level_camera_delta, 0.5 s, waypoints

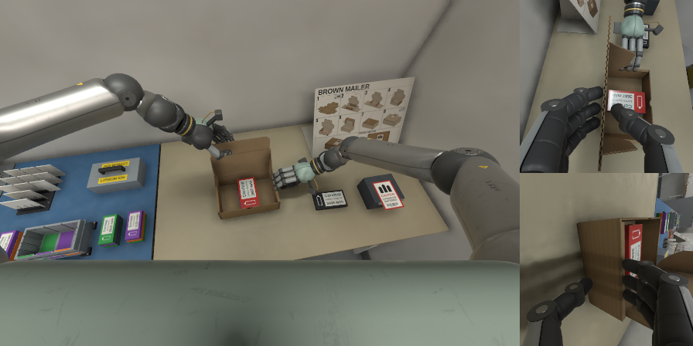R 81 750 378, -79 60 -16, -59 -80 -12, 38, tips 0 -27 145, 23 29 147, 0 28 147, -23 28 147. L -107 552 411, 58 80 13, 19 3 -98, 12, tips 0 15 145, 23 -13 147, 0 -15 146, -23 -14 146. Base. Head 0 60. Camera 814, 0 87 50, 100 0 0

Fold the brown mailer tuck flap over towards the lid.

R499506499500500498485t500499500i500493500m500494500r500493500 L505508476567500512489t500497500i500502500m500507500r500508500 B500500500
